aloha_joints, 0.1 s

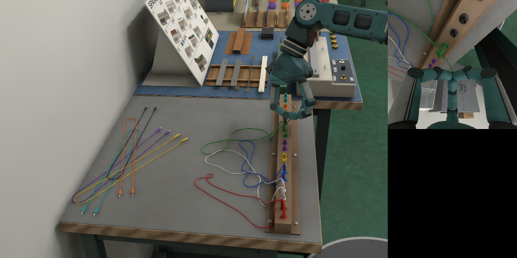R joints 25 -15 107 30 -76 155, 285 -1 77, -23 34 -91, -97 -11 21, 2, tips 0 -10 136, 9 5 136, -8 4 136. Torso joints 833. Base. Camera 349 978 677, 16 -83 -54, -99 -16 -6
[0.430, -0.260, 1.861, 0.526, -1.326, 2.709, 0.02, 0.000, -0.010, 0.136, 0.009, 0.005, 0.136, -0.008, 0.004, 0.136, 0.833, 0.000, 0.000, 0.000]

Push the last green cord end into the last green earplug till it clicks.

[0.412, -0.251, 1.850, 0.521, -1.316, 2.721, 0.00, 0.000, -0.005, 0.133, 0.000, 0.004, 0.130, -0.003, 0.002, 0.133, 0.833, 0.000, 0.000, 0.000]
